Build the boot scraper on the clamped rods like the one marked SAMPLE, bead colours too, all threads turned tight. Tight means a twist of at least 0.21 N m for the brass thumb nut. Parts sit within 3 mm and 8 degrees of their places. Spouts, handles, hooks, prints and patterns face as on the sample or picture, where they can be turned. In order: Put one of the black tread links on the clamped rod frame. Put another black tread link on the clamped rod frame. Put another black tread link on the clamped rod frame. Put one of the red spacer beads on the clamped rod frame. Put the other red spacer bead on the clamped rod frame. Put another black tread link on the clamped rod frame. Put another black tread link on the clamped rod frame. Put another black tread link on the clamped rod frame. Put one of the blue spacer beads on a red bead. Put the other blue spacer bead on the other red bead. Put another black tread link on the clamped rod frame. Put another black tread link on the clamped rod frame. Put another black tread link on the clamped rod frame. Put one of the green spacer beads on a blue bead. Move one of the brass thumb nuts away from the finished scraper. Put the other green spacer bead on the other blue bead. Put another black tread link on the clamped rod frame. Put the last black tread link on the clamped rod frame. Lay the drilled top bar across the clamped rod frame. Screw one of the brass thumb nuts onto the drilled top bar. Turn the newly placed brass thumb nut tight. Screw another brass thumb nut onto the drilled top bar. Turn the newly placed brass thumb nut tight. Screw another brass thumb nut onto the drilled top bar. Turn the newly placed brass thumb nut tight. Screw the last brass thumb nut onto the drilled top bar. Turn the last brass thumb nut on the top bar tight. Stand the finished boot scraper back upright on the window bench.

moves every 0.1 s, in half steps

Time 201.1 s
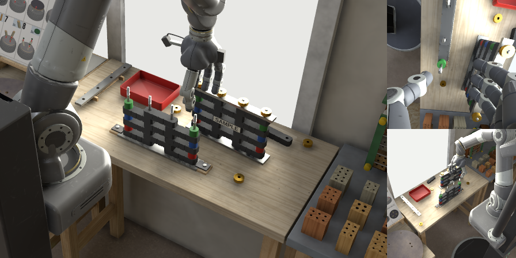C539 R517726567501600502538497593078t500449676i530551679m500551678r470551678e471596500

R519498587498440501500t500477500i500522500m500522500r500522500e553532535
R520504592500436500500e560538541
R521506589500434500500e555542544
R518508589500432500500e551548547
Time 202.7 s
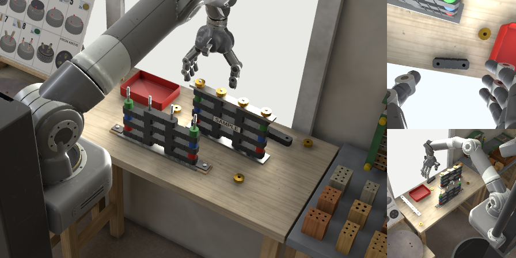C539 R530758628500600499408500539114t500430676i530568679m500568678r470568678e501647543

R500564500
R500550500
R499528498
R500508497
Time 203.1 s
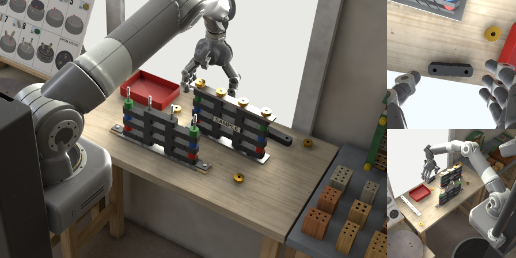C539 R530767628500600499408500539114t500430676i530568679m500568678r470568678e502653545

hold
hold
R498516501
R498532501501502502500
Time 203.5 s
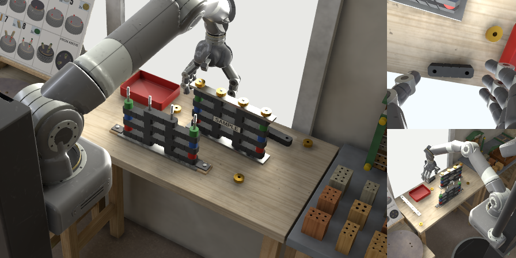C539 R530769628500600500408500539114t500430676i530568679m500568678r470568678e502654545

R500540500e511528502
R503536500
R500528500
R498516501
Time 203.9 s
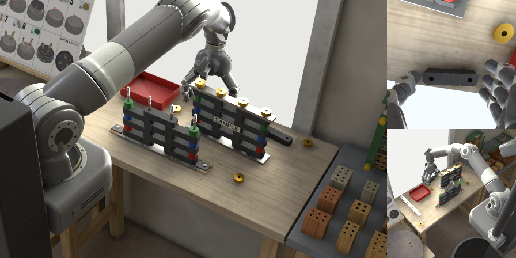C539 R530776628499600500408499540114t500430676i530568679m500568678r470568678e504659546

R499508498
hold
hold
hold
Rt500505500i500497500m500496500r500496500
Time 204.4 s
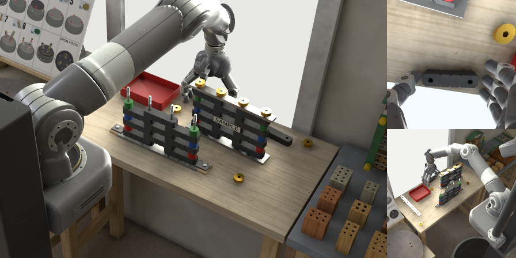C539 R530777628499600500408500540114t500430676i530568679m500568678r470568678e504659546

Rt500506500i500489500m500489500r500489500
R500500500
Rt500507500i500496500m500495500r500495500
Rt500501500m500501500r500501500
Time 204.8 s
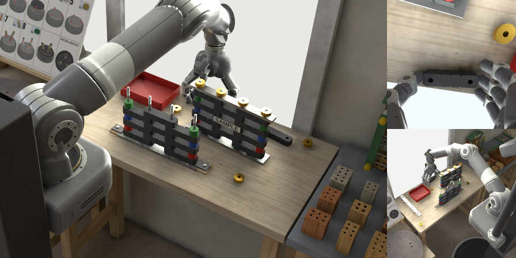C539 R530777628499600500408500540100t500436676i530559679m500559678r470559678e504659546

Rt500501500i500499500m500498500r500499500
Rt500505500i500496500m500495500r500496500
Rt500509500i500494500m500493500r500494500
R500494500
R500464500t500512500i500493500m500489500r500493500
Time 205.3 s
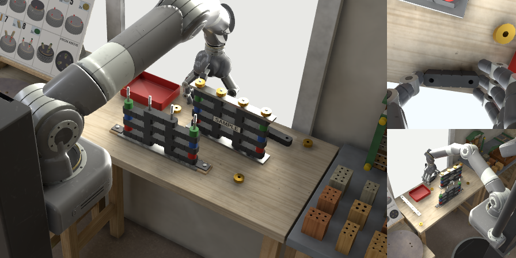C539 R530776628499600500408500540097t500438676i530555678m500559678r470554678e504659546

R500430500t500510500
R500402500500502500500t500508500
R500388500500504500500t500505500i500500499m500491500r500499500
R500382500500506500500t500503500r500501500
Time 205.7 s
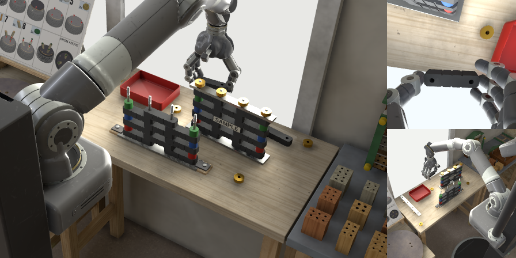C539 R530757628500600501409500541096t500440676i530550678m500559678r470549678e501647542

R498382497500506500500t500501500i500502500m500492500r500502500
R489384488498506501500t500501500i500503500m500493500
R476394478498506501500t500501500r500502500e482436466
R453420455498506501500t500501500m500494500r500502500
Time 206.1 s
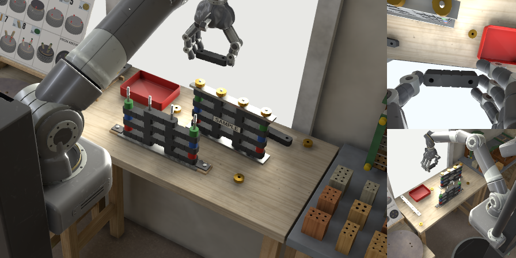C539 R527731626500600501411499545097t500438676i530553678m500558678r470551678e497632536

R430450435498506501500
R417478424498506501500i500501500
R413496422498506501500m500495500
R413504422498506501500r500501500
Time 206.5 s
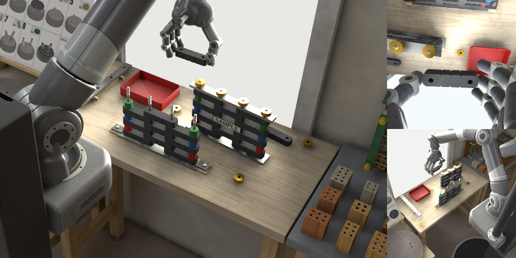C539 R510725610500600501413500549098t500437676i530553678m500558678r470552678e489614522

R412504421t500501500
R412504421498502501500
R413504422
R420506427
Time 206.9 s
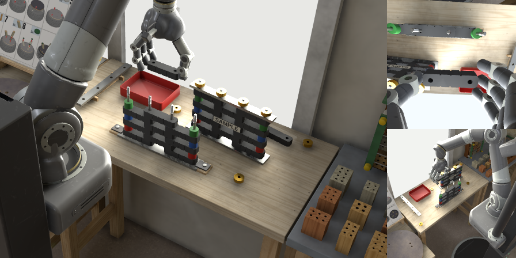C539 R491726592500600501414500551098t500436676i530554678m500558678r470553678e478602510

R427508434i500501500m500496500
R443514450
R462516466
R483512483
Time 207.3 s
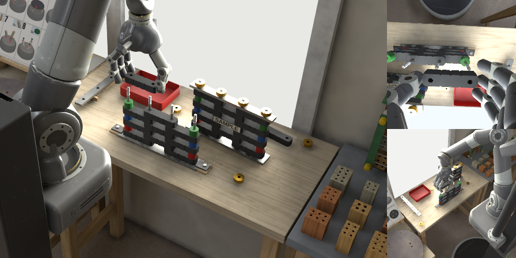C539 R478729581500600501414500551098t500436676i530554678m500558678r470553678e470597505

R495504494
hold
hold
R500508503501500502500
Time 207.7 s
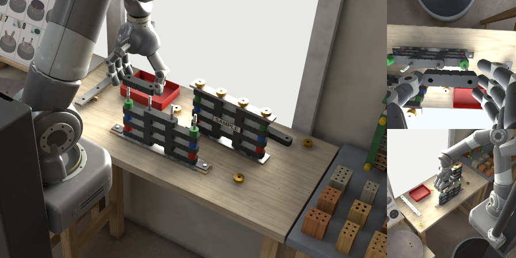C539 R477730580500600500414499551098t500436676i530554678m500558678r470553678e470596504

R497516502
R497516502e515508507
R498512501
R500510500
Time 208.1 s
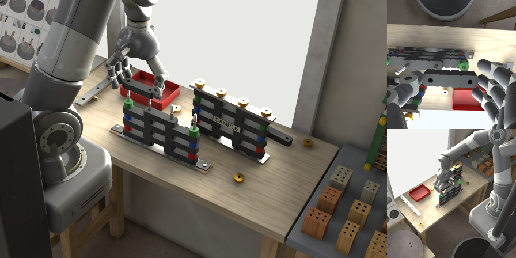C539 R477733580499600501414499551098t500436676i530554678m500558678r470553678e472598506

R499510498
R500508500
hold
hold
hold
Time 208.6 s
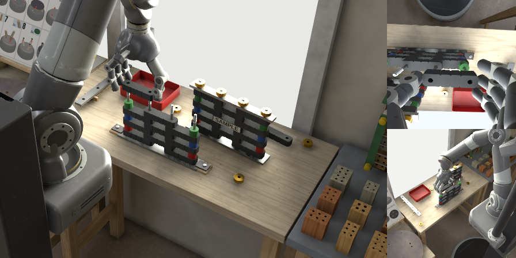C539 R477734580499600501414499551098t500436676i530554678m500558678r470553678e473599507

R500524500
R500550500
R500550500
R500536500
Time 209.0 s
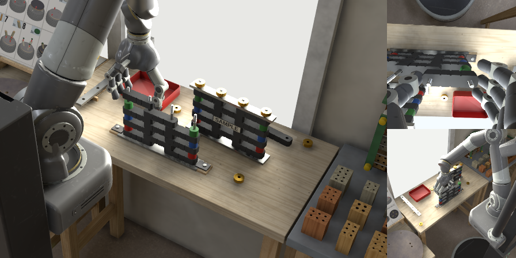C539 R477742580499600500414499551098t500436676i530554678m500558678r470553678e477602511

R497518500
hold
hold
Rm500497500
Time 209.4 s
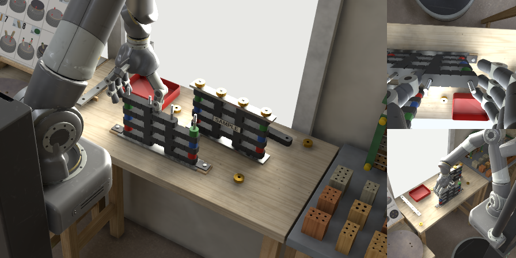C539 R476745580499600501414499551098t500436676i530554678m500558678r470553678e477603513

Rt500501500m500499500
Rt500499500i500501500m500501500r500501500
Rt500498500i500503500m500502500r500503500
Rt500496500i500504500m500503500r500504500
Rt500495500i500505500m500504500r500505500
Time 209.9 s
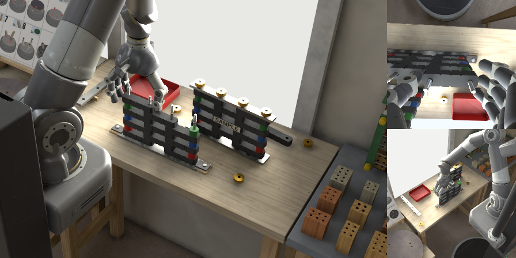C539 R476745580499600501414499551104t500433676i530557678m500560678r470556678e477603513

Rt500494500i500511500m500507500r500512500
Rt500497500
Rt500499500
hold
hold
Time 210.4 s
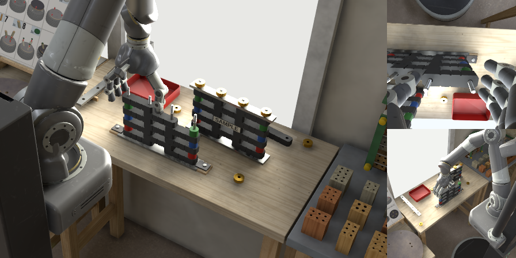C539 R476745580499600501414499551113t500430676i530567678m500566678r470567678e477603513

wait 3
R500498500
R500482500
R500462500
R502444499
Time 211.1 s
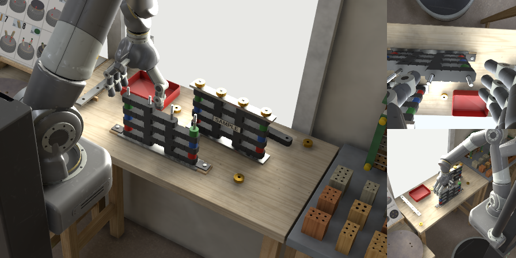C539 R476739580499600501414499551113t500430676i530567678m500566678r470567678e476601510

R499440498
R500462500
hold
hold
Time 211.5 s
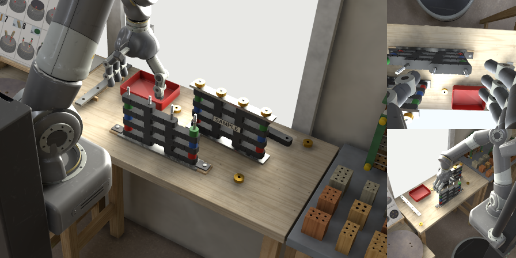C539 R477732580499600501414499551113t500430676i530567678m500566678r470567678e472598506

hold
R517474500500508500500t500508500i500495500m500496500r500496500
R542452504501518502500t500516500i500488500m500488500r500489500
R576458506501530502500t500514500i500488500m500488500r500489500
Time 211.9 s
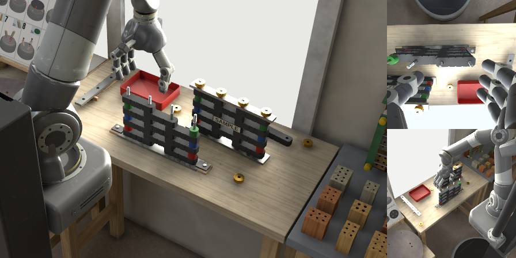C539 R483726581499600502419498559096t500440676i530560678m500559678r470560678e471596503

R603480509500542503500t500508500i500488500m500488500r500488500
R615494512502550503500i500488500m500488500r500488500
R617500511504554502500t500503500i500488500m500488500r500488500
R616500509503556500500t500505500i500488500m500488500r500488500
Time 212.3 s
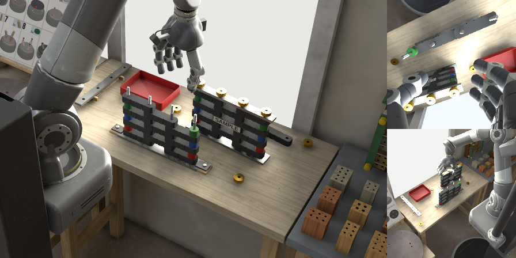C539 R508724583497600504448495586077t500445676i530545678m500545678r470546678e478600504

R616500509503560500500t500508500i500488500m500488500r500488500
R614500511503564500500t500511500i500488500m500488500r500488500
R614500511504564499500t500512500i500490500m500490500r500489500
R614500511506562498500t500512500i500495500m500495500r500495500
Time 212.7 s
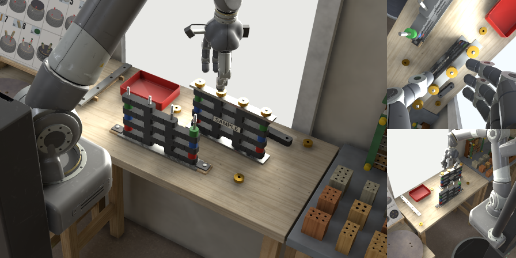C539 R534724586499600507495493600053t500456676i530532678m500532678r470532678e488606508

R614500511504562499500t500512500i500497500m500497500r500496500e542534517
R614500511503560498500t500502500i500498500m500498500e541538519
R614502511505556496500t500509498i500493499m500494499r500493499
R613508512505550496500t500502500i500500501m500499500r500499500
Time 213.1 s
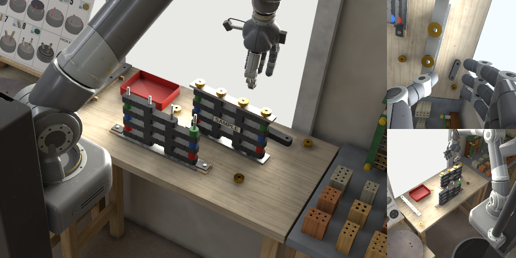C539 R560724588503600509539490592040t500465675i530528678m500528678r470528678e497615512

R609520510503544498500t500509498i500497499m500497499r500496499
R593550509502536496500t500502500i500502500m500502500r500502500
R569580509502526496500r500502500
R536602506t500499501
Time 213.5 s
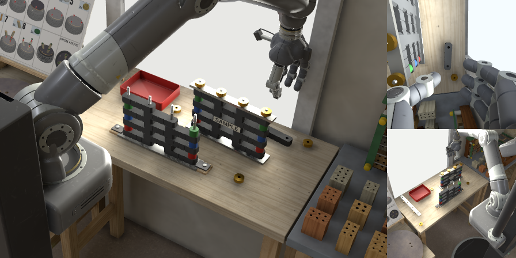C539 R579738590506599509560489579038t500468675i530529678m500529677r470529678e507630520

R514610502500502497500
R500608500
R496598501
R496580501
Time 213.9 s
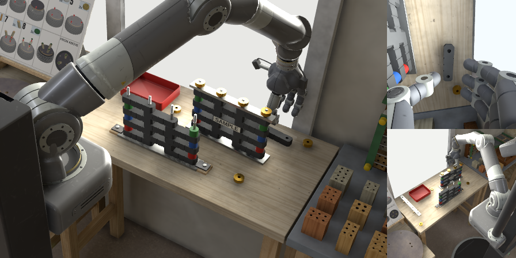C539 R579761590507599509561489579039t500467676i530529678m500529678r470529678e513641524

R497558500
R498530501502500499500
R498508501
hold
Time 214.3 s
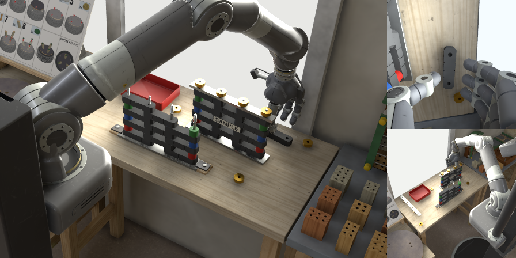C539 R579766590507599509561488579039t500467676i530529678m500529678r470529678e514645525

hold
R500516500
R501532502
R501540502
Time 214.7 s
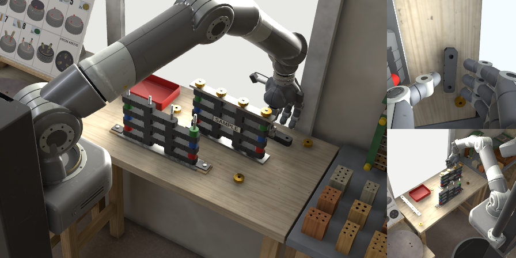C539 R579771590507599509561488579039t500467676i530529678m500529678r470529678e515648526

R500536500502500499500
R499528498
R500516500
R500508500
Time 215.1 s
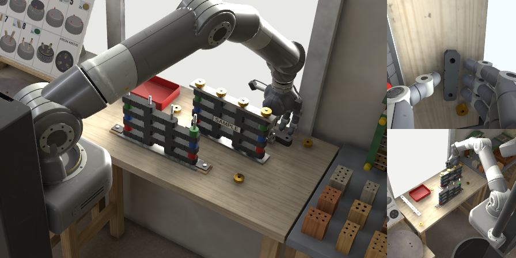C539 R579776590507599510561488579039t500468676i530529678m500529678r470529678e516651526

hold
hold
Rt500508500i500493500m500493500r500492500
Rt500502500i500499500m500500501r500499500
Rt500510497i500496499m500496499r500496499
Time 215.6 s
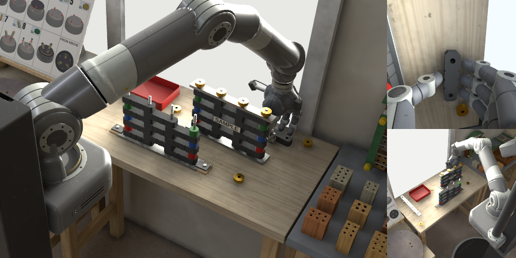C539 R579776590507599510561488579032t500471676i530526678m500527678r470526678e516651526

Rt500518494i500491498m500491498r500491498
Rt500523491i500487496m500487496r500487496
Rt500518493i500490497
Rt500518493i500489497m500490497r500489497
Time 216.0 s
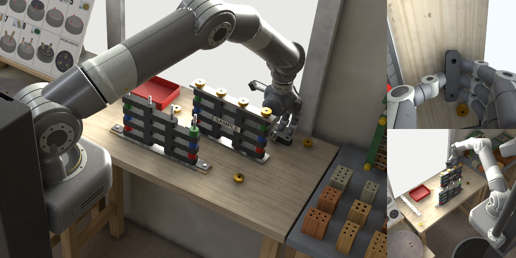C539 R579777590508599510561488579020t500479673i530522677m500522677r470522677e516651526

hold
R500480500
R500448500500498500500
R500416500
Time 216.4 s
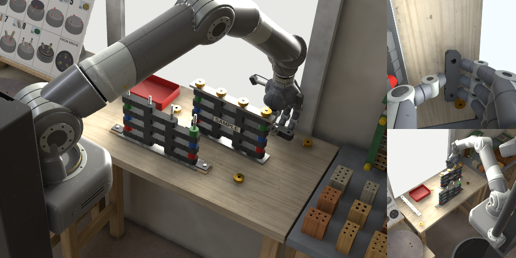C539 R579769590508599510560487579020t500479674i530522677m500522677r470522677e515648525

R500396500500498500500e483444477
R498386501
R499384498500498500500
R499386498500496500500
